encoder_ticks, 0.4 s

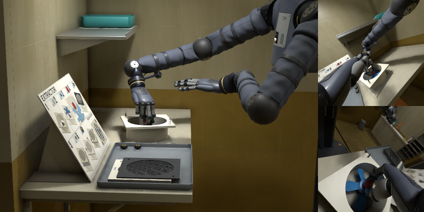R joints 57 30 -64 52 100 -82 -98, 569 -198 66, 1 0 -100, -34 94 0, 19, tips 15 29 124, 23 64 125, 6 63 125, -10 43 56, -22 42 51. L joints 38 20 -89 121 -22 -63 78, 382 -129 157, 35 -42 -84, -74 42 -52, 29, tips 56 -104 74, 27 -143 97, 5 -153 102, -18 -145 97, -39 -120 88. Torso joints 779. Camera 710 1782 563, -9 -97 -21, -100 9 1
2702,2384,1318,2640,3189,1116,934,19,15,29,124,23,64,125,6,63,125,-10,43,56,-22,42,51,2486,2274,1031,3420,1797,1328,2939,29,56,-104,74,27,-143,97,5,-153,102,-18,-145,97,-39,-120,88,779

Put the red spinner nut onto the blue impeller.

2701,2386,1318,2645,3189,1117,937,4,17,45,120,23,55,122,6,56,122,-11,43,56,-21,41,51,2459,2134,1056,3252,1933,1185,2919,29,55,-104,74,27,-143,97,5,-153,102,-18,-144,98,-40,-123,85,779
